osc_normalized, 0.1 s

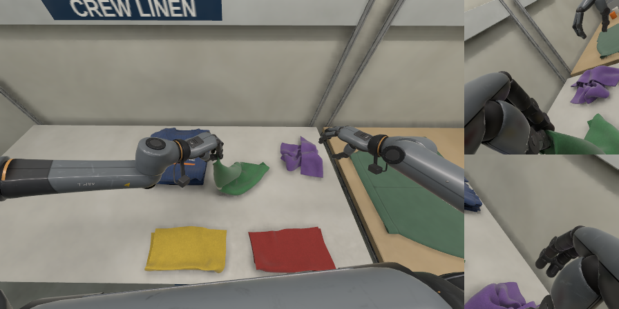R 503 -397 1049, 31 15 -94, 84 41 35, 52, tips 17 13 123, 27 81 124, 6 81 124, -16 81 121. L 484 11 1070, 23 -32 -92, -56 73 -39, 0, tips 13 -40 123, 24 -51 125, 6 -55 126, -13 -47 121. Base. Head -5 52. Camera 125 -7 1536, 61 -5 -79, -9 -100 0

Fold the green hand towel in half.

[0.000, 0.000, 0.000, 0.000, 0.000, 0.000, -0.09, 0.000, 0.000, 0.000, 0.000, 0.000, 0.000, 0.000, 0.000, 0.000, 0.000, 0.000, 0.000, -0.035, 0.031, -0.057, -0.001, -0.003, 0.006, 1.00, 0.000, 0.000, 0.000, 0.000, 0.000, 0.000, 0.000, 0.000, 0.000, 0.000, 0.000, 0.000, 0.000, 0.000, 0.000, 0.000, 0.000]
